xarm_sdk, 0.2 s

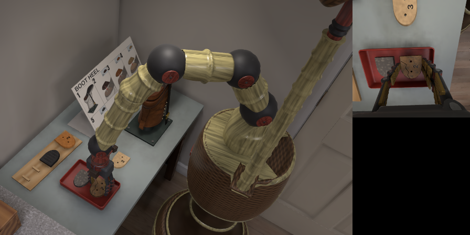R 472 305 36, 0 0 -100, -100 9 0, 64. Camera 101 928 1372, 14 -63 -76, -90 -39 16
arm.set_servo_cartesian([471.6, 304.5, 36.0, -179.9, -0.2, -95.1])
arm.set_gripper_position(415)

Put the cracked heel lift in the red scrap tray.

arm.set_servo_cartesian([471.8, 304.1, 25.1, -179.7, 0.0, -95.1])
arm.set_gripper_position(356)
